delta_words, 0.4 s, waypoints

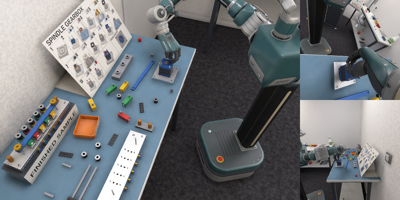R 111 809 887, 2 100 1, 62 -1 -79, 7, tips 16 37 123, 23 60 125, 6 59 125, -10 43 56, -22 42 51. Base. Camera 915, 0 79 61, 100 0 0

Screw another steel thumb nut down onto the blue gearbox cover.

R right 1 near 1 cw 50 close 7t502507498i499495499m500496498r500499501l501499500 B500500500
